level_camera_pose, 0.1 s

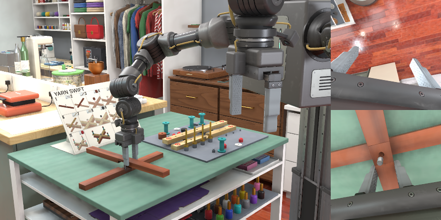R -139 548 1420, 0 100 0, 64 0 77, 35. L 149 179 674, 0 100 0, 30 0 -95, 110. Base. Camera 600, 0 24 97, 100 1 0
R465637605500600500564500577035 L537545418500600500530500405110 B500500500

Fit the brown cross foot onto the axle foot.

R465640605500600500564500576000
